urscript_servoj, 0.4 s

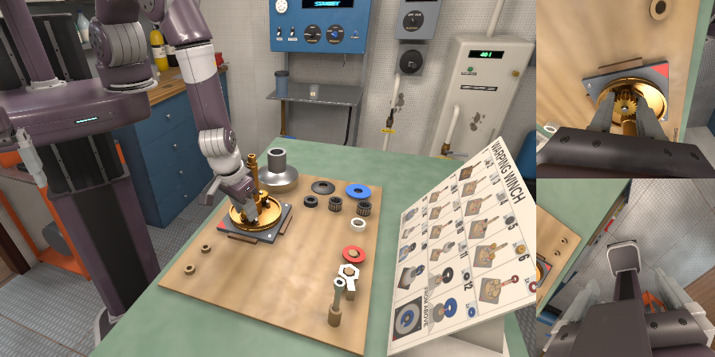R joints -23 12 18 120 0 29 23, 344 -67 292, 0 0 -100, 0 -100 0, 94. L joints 19 32 62 75 -59 17 143, 354 351 74, -6 25 -97, -97 -24 0, 37. Torso joints 917. Base. Camera 910 112 548, -74 41 -53, 50 87 -3
servoj([-0.4036, 0.2152, 0.3156, 2.0993, -0.0004, 0.5124, 0.4039]) # right
rq_move(0) # right
servoj([0.3316, 0.5538, 1.0857, 1.3154, -1.0288, 0.3036, 2.4872]) # left
rq_move(154) # left
set_torso([0.917])
set_base([0.000, 0.000, 0.0000])

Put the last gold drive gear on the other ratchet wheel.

servoj([0.3335, 0.5574, 1.0806, 1.3168, -1.0254, 0.3037, 2.4817]) # left
rq_move(114) # left
set_base([0.000, 0.000, -0.0003])
